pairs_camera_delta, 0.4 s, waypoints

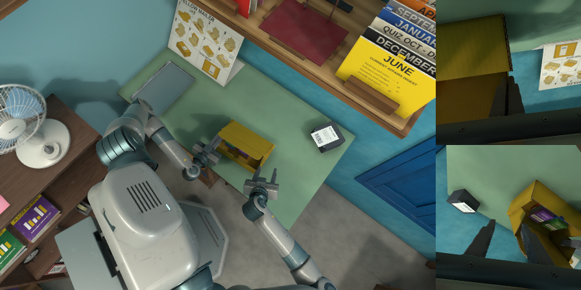R 209 110 1219, 31 -44 84, -95 -12 29, 56. L 28 -61 1369, 56 -70 45, -82 -53 19, 2. Base. Camera 1369, 0 -35 -94

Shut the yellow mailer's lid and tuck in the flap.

R: position x=+20 y=-42 z=-27 rotation rx=-13.6 ry=-0.8 rz=-16.5 grip=+8 | L: position x=+0 y=+0 z=+1 rotation rx=-0.4 ry=-0.4 rz=+0.2 grip=-2 | base forward=+0 left=+0 turn_left=+0.0
